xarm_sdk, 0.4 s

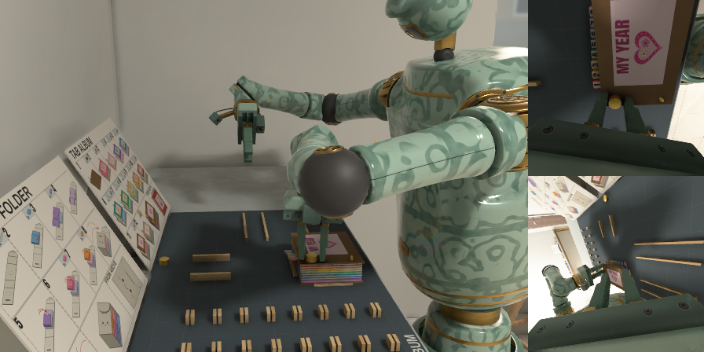R 475 -258 978, 0 77 -64, 1 -64 -77, 22. L 363 63 850, 0 -1 -100, -97 26 0, 29. Base. Camera 521 1000 1266, -6 -96 -26, -100 7 0
right.set_servo_cartesian([475.5, -257.8, 977.8, -129.6, -0.4, 0.4])
right.set_gripper_position(170)
left.set_servo_cartesian([363.2, 63.0, 850.0, -180.0, -0.5, -104.9])
left.set_gripper_position(226)
base.move(0.0, 0.0, 0.0)

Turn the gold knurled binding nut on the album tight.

right.set_servo_cartesian([475.4, -257.8, 977.8, -129.6, -0.4, 0.3])
left.set_servo_cartesian([363.0, 63.0, 850.1, -180.7, -0.4, -49.4])
base.move(0.0, -0.1, 0.0)
